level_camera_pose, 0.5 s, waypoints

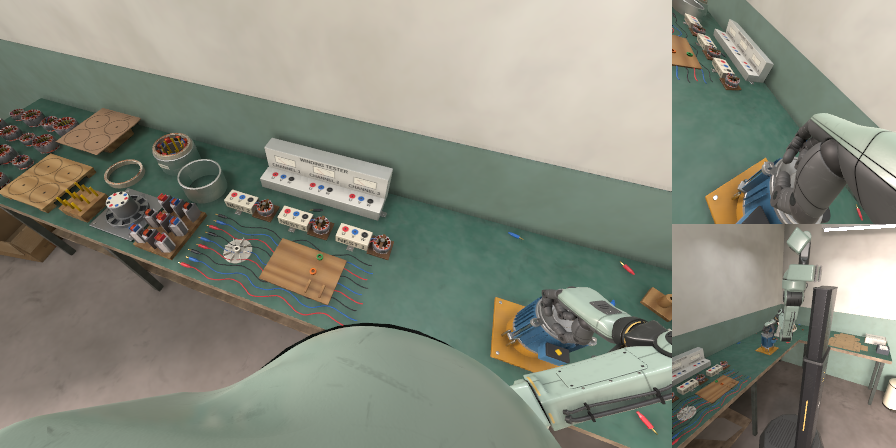R 513 717 228, 0 100 4, -10 -4 99, 5, tips 22 39 128, 24 74 131, 8 52 89, -13 48 80. Base. Head 19 54. Camera 923, 0 81 58, 100 0 0
R628679307500600504490496599005t500500500i500500500m500500500r500500500 B500500500 E500500

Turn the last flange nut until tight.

R624686309499600504470496595005t500500501 E499500
